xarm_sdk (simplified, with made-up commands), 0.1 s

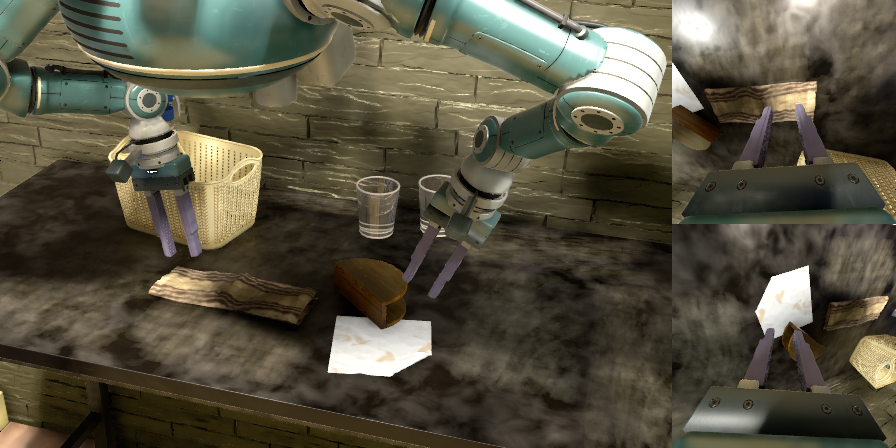R 226 -139 113, -7 39 -92, -28 88 39, 28. L 102 209 81, 7 -19 -98, -36 91 -20, 33. Camera -572 -690 682, 67 59 -45, 67 -74 1
right.set_servo_cartesian([225.7, -138.8, 112.8, 157.1, 2.8, -163.7])
right.set_gripper_position(297)
left.set_servo_cartesian([102.4, 208.9, 81.5, -168.3, -0.3, -158.7])
left.set_gripper_position(353)

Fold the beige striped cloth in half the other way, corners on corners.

right.set_servo_cartesian([226.4, -139.2, 112.9, 157.1, 2.8, -163.7])
left.set_servo_cartesian([126.2, 166.4, 83.7, -174.2, -0.2, -158.1])
left.set_gripper_position(428)
